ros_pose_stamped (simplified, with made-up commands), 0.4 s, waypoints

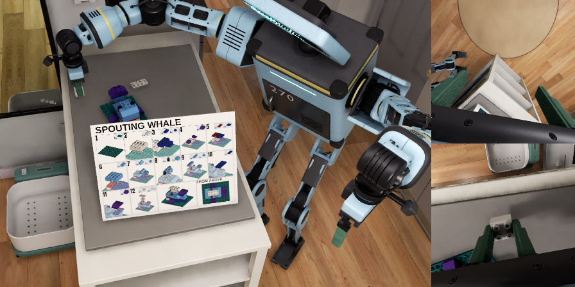R 470 -682 73, -2 0 -100, -53 -85 1, 30. L 583 395 380, 0 0 -100, 100 -10 0, 110. Base. Camera 1278 474 1296, -56 -37 -74, -61 79 6
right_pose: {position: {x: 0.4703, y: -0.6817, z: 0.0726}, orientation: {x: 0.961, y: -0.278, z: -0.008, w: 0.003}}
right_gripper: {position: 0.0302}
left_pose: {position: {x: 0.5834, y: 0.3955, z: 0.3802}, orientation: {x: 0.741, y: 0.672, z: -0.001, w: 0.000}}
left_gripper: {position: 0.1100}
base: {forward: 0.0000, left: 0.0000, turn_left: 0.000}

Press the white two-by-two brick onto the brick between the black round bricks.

right_pose: {position: {x: 0.4583, y: -0.6298, z: 0.1354}, orientation: {x: 0.969, y: -0.246, z: -0.006, w: 0.003}}
right_gripper: {position: 0.0000}
left_pose: {position: {x: 0.5834, y: 0.3955, z: 0.3799}, orientation: {x: 0.741, y: 0.672, z: -0.001, w: 0.000}}
